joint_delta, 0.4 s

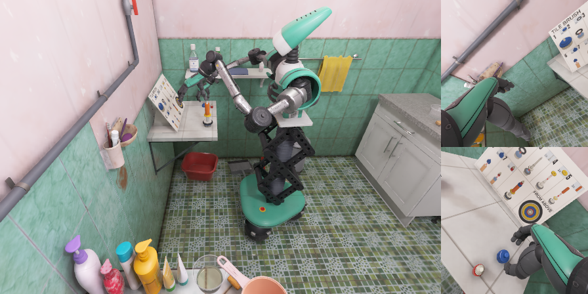R joints 83 74 -105 75 116 -32 -35, 525 -471 882, 0 0 -100, 94 34 0, 49, tips 15 15 124, 24 79 125, 6 79 125, -10 40 66, -22 39 59. L joints 74 41 -39 103 53 -103 38, 538 203 1195, 0 0 -100, -100 0 0, 96, tips 15 12 123, 21 -106 124, 4 -106 125, -13 -107 122, -28 -104 102. Torso joints 316. Base. Camera 435 1240 1660, -2 -81 -59, -100 2 1

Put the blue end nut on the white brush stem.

R495498498500498508500501t500500500i500500500r500500500l500500500 B500500500
